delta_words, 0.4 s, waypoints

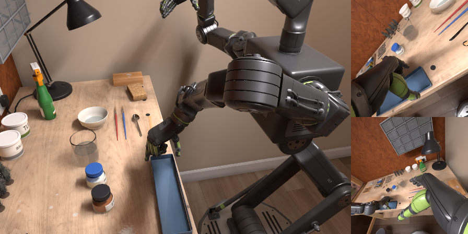R 14 255 1037, 0 52 -86, -99 9 5, 96, tips 15 -12 123, 21 106 124, 4 106 125, -13 107 122, -28 104 102. L -42 598 662, 3 100 -7, 99 -2 17, 55, tips 16 1 124, 15 -95 127, 6 -44 75, -10 -40 67, -21 -39 60. Camera 651, 0 57 82, 100 0 0

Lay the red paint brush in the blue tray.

R right 0 tipaway 0 L left 22 up 3 away 22 tipaway 4 tipleft 9 close 24t500483483i500516482m500501500r500500500l500500500
